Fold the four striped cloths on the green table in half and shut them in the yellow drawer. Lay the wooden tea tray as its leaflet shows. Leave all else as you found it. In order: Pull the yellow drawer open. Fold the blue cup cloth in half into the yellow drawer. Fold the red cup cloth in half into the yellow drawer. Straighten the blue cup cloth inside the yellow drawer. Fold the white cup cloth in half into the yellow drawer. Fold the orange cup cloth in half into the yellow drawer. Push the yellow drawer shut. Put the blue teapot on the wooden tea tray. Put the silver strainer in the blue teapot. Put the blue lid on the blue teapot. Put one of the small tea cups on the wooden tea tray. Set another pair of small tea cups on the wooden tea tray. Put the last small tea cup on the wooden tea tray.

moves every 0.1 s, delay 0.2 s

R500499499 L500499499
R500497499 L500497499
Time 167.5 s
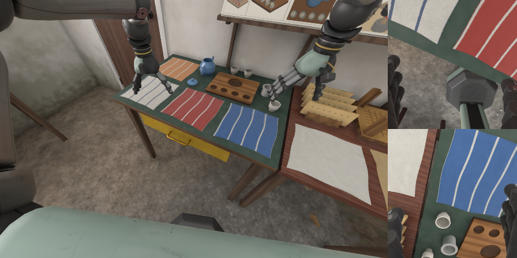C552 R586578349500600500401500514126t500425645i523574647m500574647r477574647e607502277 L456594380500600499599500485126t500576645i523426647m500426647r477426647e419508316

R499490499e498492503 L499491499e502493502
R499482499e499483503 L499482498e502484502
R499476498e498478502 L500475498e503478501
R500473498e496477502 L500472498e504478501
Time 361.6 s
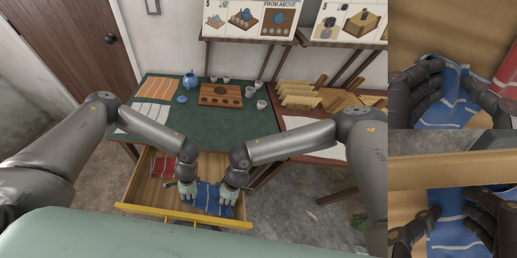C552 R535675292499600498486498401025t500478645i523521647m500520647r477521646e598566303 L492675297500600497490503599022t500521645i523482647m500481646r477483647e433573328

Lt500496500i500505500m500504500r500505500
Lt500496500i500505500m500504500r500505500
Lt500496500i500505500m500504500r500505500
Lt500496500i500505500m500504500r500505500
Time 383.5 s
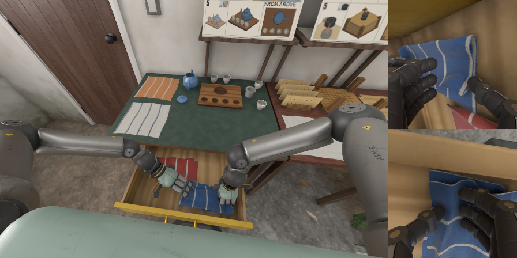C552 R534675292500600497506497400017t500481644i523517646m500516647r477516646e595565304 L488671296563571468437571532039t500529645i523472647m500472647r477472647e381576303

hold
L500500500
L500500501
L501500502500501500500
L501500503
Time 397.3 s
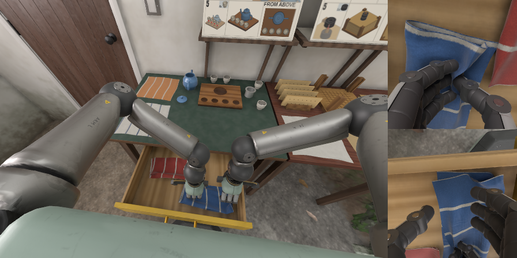C552 R535664294500600500485500401048t500466645i523532646m500532647r477532647e599558303 L500675296500600500511500599000t500510646i523499645m500493649r477500646e445566330

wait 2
L500496499
L500493499
L500491499
L500490498
L501489498
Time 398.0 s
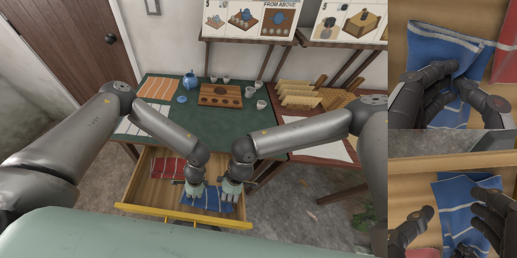C552 R535664294500600500485500401048t500466645i523532646m500532647r477532647e599558303 L500673296500600500511500599000t500509646i523499645m500492649r477501645e445565330

L500490499
L500491499
L500492499
L500495499
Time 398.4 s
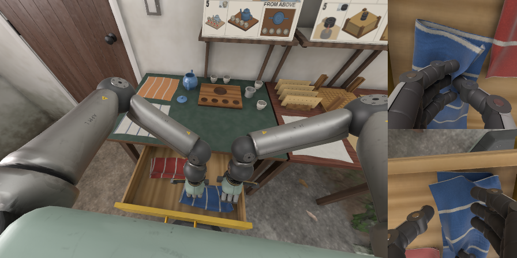C552 R535664294500600500485500401048t500466645i523532646m500532647r477532647e599558303 L500669295501600500511500599000t500509646i523499645m500492649r477501645e445563330

L500498499
hold
hold
L500500499502501500500
L501500499504502500500
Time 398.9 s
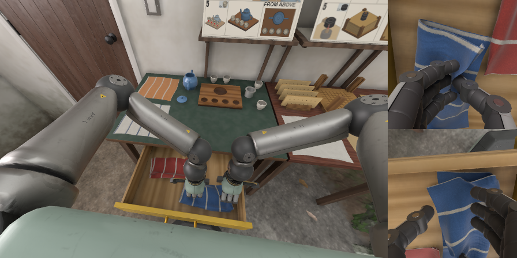C552 R535664294500600500485500401048t500466645i523532646m500532647r477532647e599558303 L500667295500600500511500599000t500509646i523499645m500492649r477501645e445561330

L501500499505502500500
L501500500506502500500
L501501499507502500500
L501501499507502499500
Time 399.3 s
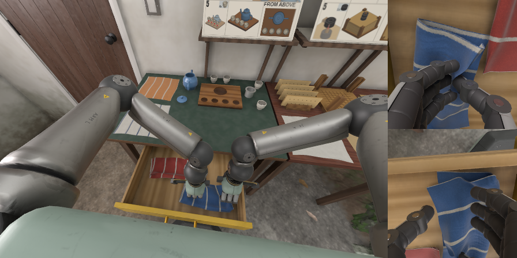C552 R535664294500600500485500401048t500466645i523532646m500532647r477532647e599558303 L500667295501600504513496599000t500509646i523499645m500492649r477501645e448561330

L501502500507502499500e514499498
L501502500507502500500
L502503500507503500500
L502503500507503500500
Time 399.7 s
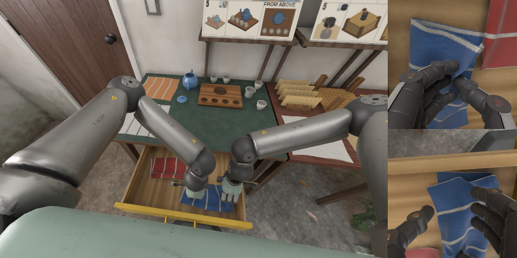C552 R535664294500600500485500401048t500466645i523532646m500532647r477532647e599558303 L501668296502599514516485598000t500509646i523499645m500492649r477501645e454561329

L502504500507503500500
L502505500507503500500
L502506501506502500500
L502506501505502500500
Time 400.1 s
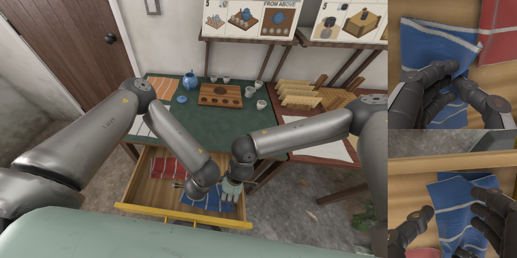C552 R535664294500600500485500401048t500466645i523532646m500532647r477532647e599558303 L502669296503597524520475595000t500509646i523499645m500492649r477501645e461562328

L501505501505502500500
L501504501504502500500
hold
L500500499501501499500
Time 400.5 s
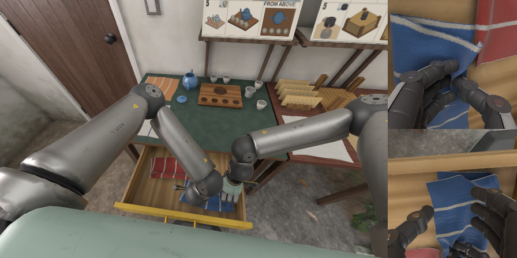C552 R535664294500600500485500401048t500466645i523532646m500532647r477532647e599558303 L503672297504595532523468592000t500509646i523499645m500492649r477501645e467565326

hold
hold
hold
L499499499500500497500
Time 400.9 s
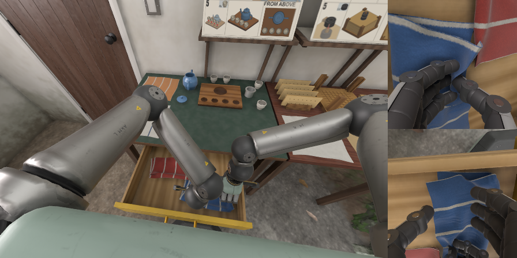C552 R535664294500600500485500401048t500466645i523532646m500532647r477532647e599558303 L504673297505594534524466591000t500509646i523499645m500492649r477501645e468566325

L498499500499501494500
L497499500499501492500
L498499500498502490500
L498499499498502489500
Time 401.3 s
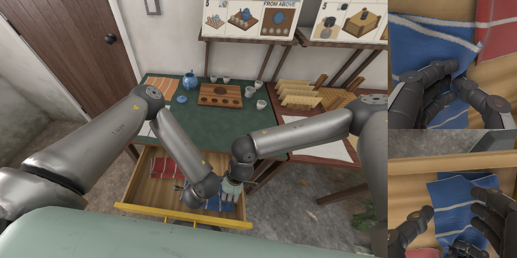C552 R535664294500600500485500401048t500466645i523532646m500532647r477532647e598558303 L503673298509594533523465591000t500509646i523499645m500492649r477501645e464566326

L498498499498502489500e447506506
L498498499498502489500e436513501
L498499499498502488500e430514495
L498499500498502488500e432512489
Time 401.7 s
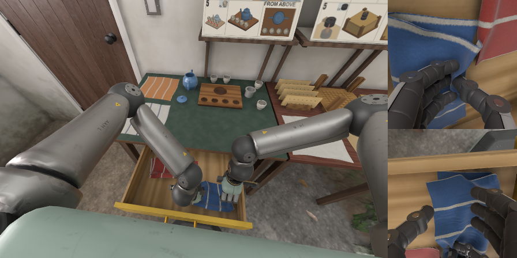C552 R535664294500600500485500401048t500466645i523532646m500532647r477532647e599558303 L503673297524592530520465591000t500509646i523499645m500492649r477501645e448567329

L498498500499502489500e439511486
L499498499499502491500e452511485
L500498499499501492500
L500498499499501495500t500494497i500496501m500506497r500496501e476507489
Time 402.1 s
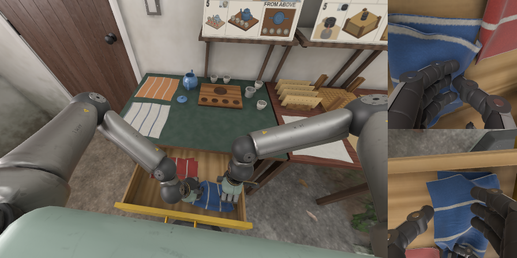C552 R536664294500600500485500401048t500466645i523532646m500532647r477532647e599558303 L503672298539588527517464592000t500509646i523499645m500492649r477501645e421573326

Lt500504499i500488502m500496498r500487502
L500499497t500511499i500483501m500490498r500482501e491507494
L500499497t500513500i500485501m500489498r500483501e491509493
L500499497e492508494
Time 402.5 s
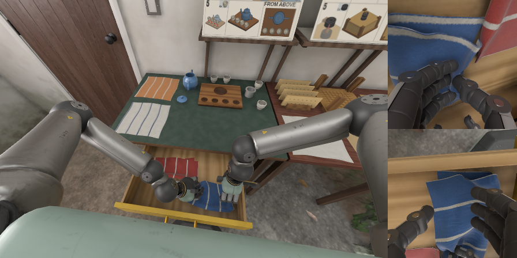C552 R536664294500600500485500401048t500466645i523532646m500532647r477532647e599558303 L503672298546585525515465592000t500509645i523496646m500491648r477498646e410576322

L500499497t500505500m500495500e494507495
Lt500502500e494506495
L500499497
hold
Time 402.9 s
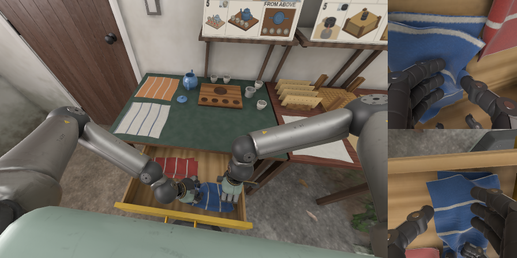C552 R536664294500600500485500401048t500466645i523532646m500532647r477532647e599558303 L503671297546585525515465592021t500520645i523482647m500481646r477482647e407580319

L499498497
L497491497
L496484496
L496483496498500503500
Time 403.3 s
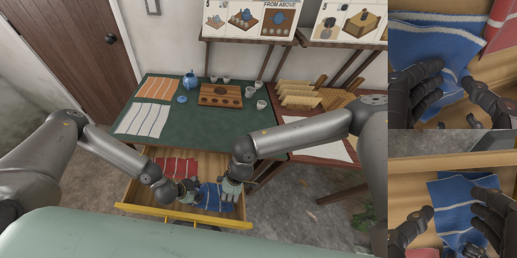C552 R535664294500600500485500401048t500466645i523532646m500532647r477532647e599558303 L503671296546585525515465592022t500521645i523481647m500481647r477481647e405581318

L495486498497499506500
L494487502497498509500
L494487502496498512500
L494488503495497513500
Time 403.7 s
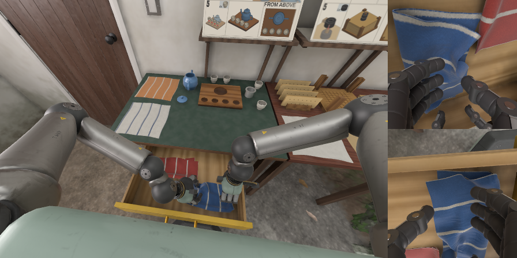C552 R536664294500600500485500401048t500466645i523532646m500532647r477532647e599558303 L501665295542587523516467593022t500521645i523481647m500481647r477481647e408576321

L494490503495497513500
L494491503496497513500e540475510
L495492503496497513500e535475509
L496494503496498512500e528481504
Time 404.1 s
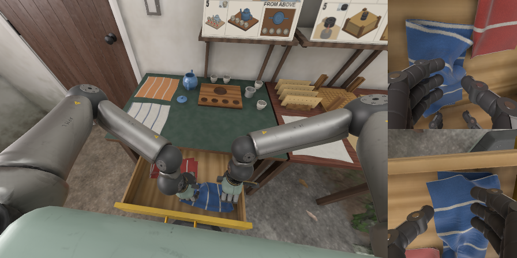C552 R535664294500600500485500401048t500466645i523532646m500532647r477532647e599558303 L497660296526595518518476596022t500521645i523481647m500481647r477481647e425566329

L497496504496498511500e523480504
L497497504496498509500e519480501
L497498503497498507500e514484502
L498499501498499504500
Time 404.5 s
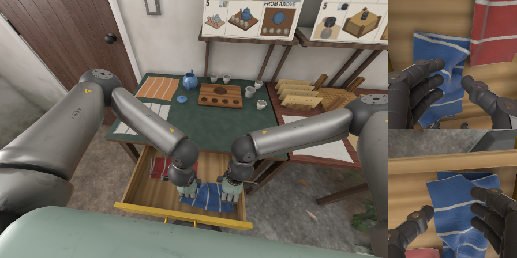C552 R535664294500600500485500401048t500466645i523532646m500532647r477532647e599558303 L495658298509599513518485597022t500521645i523481647m500481647r477481647e439556331

hold
hold
hold
R499491503 L498493504499500500500t500503500i500497500m500497500r500497500
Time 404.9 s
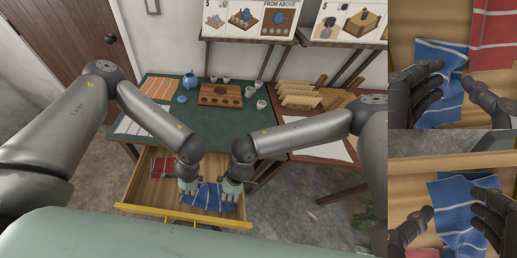C552 R535664294500600500485500401048t500466645i523532646m500532647r477532647e599558303 L494657299501599510517489598022t500521645i523481647m500481647r477481647e442552331

R498482507 L496486510498500501500t500507500i500493500m500494500r500493500
R497478510e500481500 L494482514497499501500t500510500i500490500m500491500r500490500e490492501
R496478511e500480500 L494481515497499500500t500511500i500489500m500489500r500489500e478485498
R495476514e501481499 L493480518496499499500m500492500e473480497
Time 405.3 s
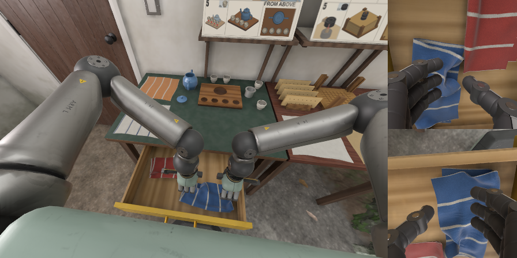C552 R535659296500600500486500401048t500466645i523532646m500532647r477532647e599555303 L493654302500600509517492598029t500524645i523478647m500477647r477477647e439549331

R495476515e501483499 L492480519496499500500e476482496
R496477516500500500500e500483499 L491480521496499500500
R495478518e497483500 L490481522497499500500
R494478521 L489481524498499500500
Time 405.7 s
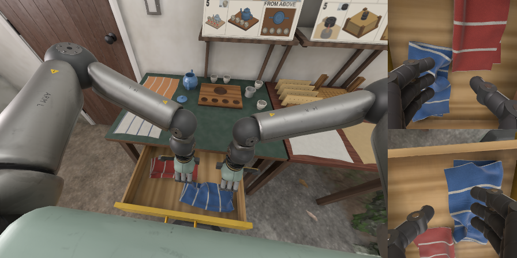C552 R533649303500600500486500401048t500466645i523532646m500532647r477532647e599547303 L490645310500600503516497599047t500533645i523469647m500469647r477468647e430542330

R493478522 L488481525
R492478524e490475501 L487482526
R491477528e487471501 L486481528
R490479531e486480502 L484482530500500501500e488480492
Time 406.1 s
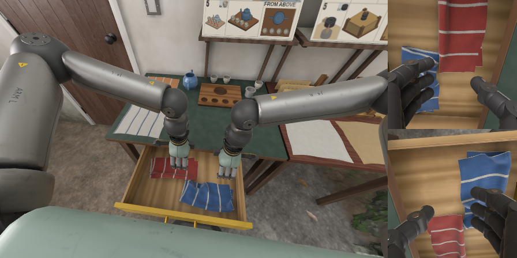C552 R531640312500600499486499401048t500466645i523532646m500532647r477532647e597540303 L486637321500600500515500599048t500533645i523468647m500468647r477468647e420536327

R490482532 L484484531e491478492
R490485533 L485487531e492488494
R490490532 L485491531e492495496
R490494533 L485495532e496499498
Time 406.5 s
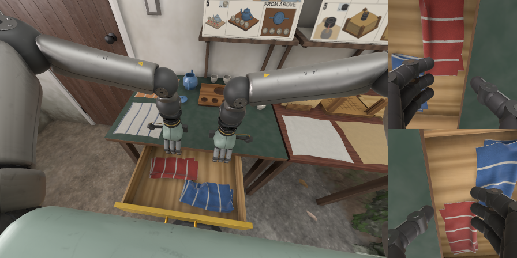C552 R527631326500600499486499401048t500466645i523532646m500532647r477532647e591531304 L479630334500600500515500599048t500533645i523468647m500468647r477468647e414529324

R490497533 L486498533e497500499
R490499533 L487499532500500500500
R491499531500500500500 L488499532
R491499531 L488499531
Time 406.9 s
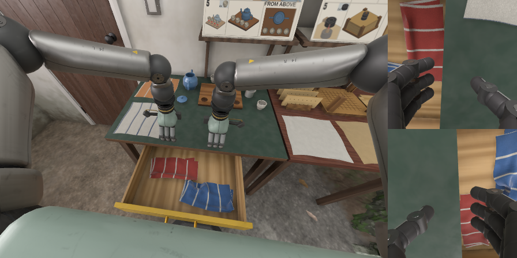C552 R523629341500600499486499401048t500466645i523532646m500532647r477532647e583530306 L473629349500600499515501599048t500533645i523468647m500468647r477468647e411527322

R491499531 L488499530500500500500
R492499530500500500500 L489499529
R492499529 L490499529500500501500
R492499528 L491499528
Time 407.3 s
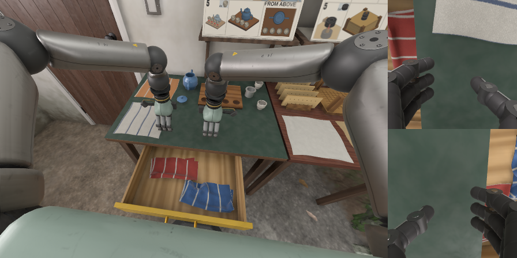C552 R519629355500600498486498401048t500466645i523532646m500532647r477532647e573531310 L468629363500600499515501599048t500533645i523468647m500468647r477468647e412528323

R493499526500500500500 L492499526500500500500
R494499524 L493498524
R494499523 L493498523
R495499522500500500500 L494499521
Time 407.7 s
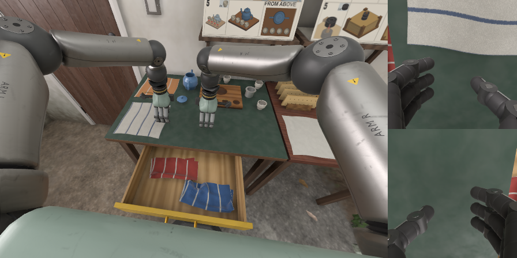C552 R516629368500600497486497401048t500466645i523532646m500532647r477532647e560534311 L464629375500600498515502599048t500533645i523468647m500468647r477468647e417530324

R496499519 L495499519
R497499510 L497499511
hold
hold
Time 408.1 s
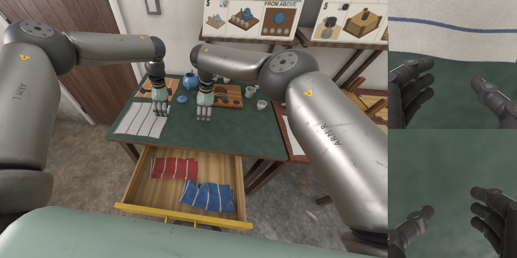C552 R513629377500600497486497401048t500466645i523532646m500532647r477532647e545539311 L462629385500600498515502599048t500533645i523468647m500468647r477468647e423531326

R502499498
hold
hold
R501499498
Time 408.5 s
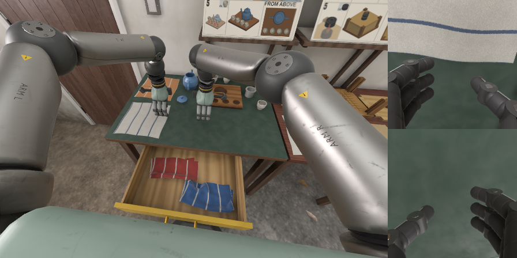C552 R513629377500600497486497401048t500466645i523532646m500532647r477532647e543540312 L461629385500600498515502599048t500533645i523468647m500468647r477468647e423531326

hold
R502498497
R503498496 L501498498
hold
hold
